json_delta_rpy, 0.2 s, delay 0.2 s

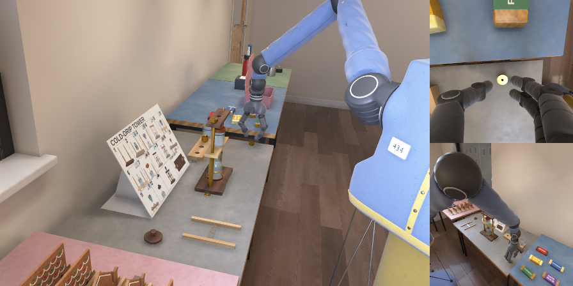R 53 -883 61, 0 0 -100, -65 76 0, 34, tips 0 -29 176, 15 28 178, -15 28 178. Base. Camera 1035 493 744, -45 -80 -40, -88 47 6

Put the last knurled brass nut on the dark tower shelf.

{"arm": {"position": {"x": 0.5, "y": -1.6, "z": -13.0}}}
